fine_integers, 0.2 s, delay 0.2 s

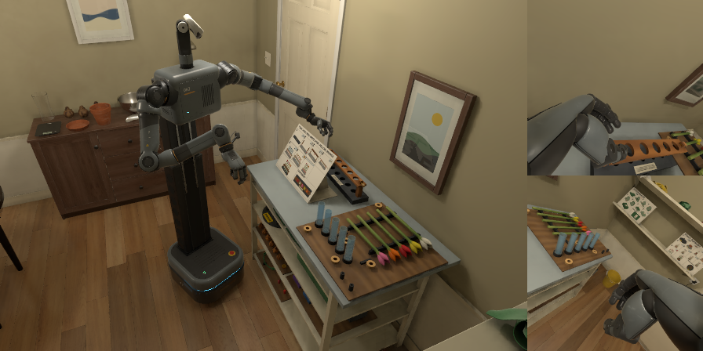R 488 -85 293, -1 0 -100, 99 -11 -1, 25, tips 17 26 123, 25 67 125, 6 68 125, -13 40 67. L 423 686 212, 75 -48 -46, -45 -88 18, 30, tips 17 -24 124, 26 -69 125, 6 -70 125, -13 -40 66. Base. Camera 1472 -926 1186, -58 59 -56, 71 70 0
48792,-8548,29349,-23397,-20851,208,2519,1676,2567,12314,2534,6715,12491,560,6758,12473,-1312,4045,6685,42338,68561,21199,23496,-4280,13513,2964,1705,-2355,12380,2557,-6942,12456,560,-6996,12470,-1313,-4039,6634,0,0,0

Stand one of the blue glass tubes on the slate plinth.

48848,-8534,29332,-23396,-20850,208,2515,1689,2592,12317,2546,6710,12493,560,6841,12471,-1330,4039,6621,42459,68537,22953,23445,-4298,13538,2943,1721,-2365,12363,2517,-6893,12458,560,-6979,12466,-1319,-4039,6645,0,0,-1
